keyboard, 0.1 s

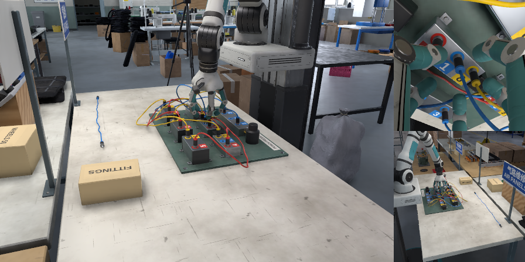R 31 350 1008, -3 99 14, -23 -14 96, 55, tips 0 -34 145, 34 -11 146, 21 30 146, -21 30 146, -34 -11 146. Base. Camera 437, 0 39 92, 100 0 0

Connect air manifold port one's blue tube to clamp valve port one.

> r11 q1 z6
